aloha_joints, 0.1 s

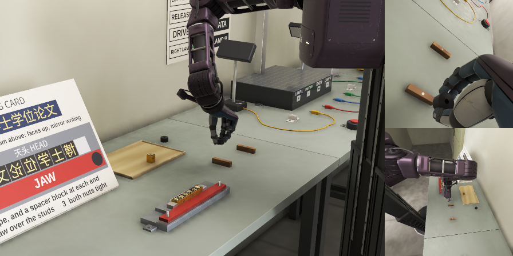R joints 81 44 -136 114 -100 78 33, 271 -257 889, 1 0 -100, -73 -68 0, 17, tips 13 23 104, 20 53 105, 5 54 105, -8 36 47, -18 35 42. Torso joints 802. Base. Camera 489 1350 1448, -8 -95 -31, -100 8 3
[1.409, 0.762, -2.376, 1.998, -1.751, 1.354, 0.573, 0.21, 0.013, 0.023, 0.104, 0.020, 0.053, 0.105, 0.005, 0.054, 0.105, -0.008, 0.036, 0.047, -0.018, 0.035, 0.042, 0.802, 0.000, 0.000, 0.000]

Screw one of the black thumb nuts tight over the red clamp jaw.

[1.404, 0.553, -2.363, 1.963, -1.639, 1.316, 0.689, 0.03, 0.014, 0.037, 0.100, 0.019, 0.046, 0.103, 0.005, 0.047, 0.103, -0.008, 0.036, 0.046, -0.018, 0.034, 0.043, 0.802, 0.000, 0.000, 0.000]
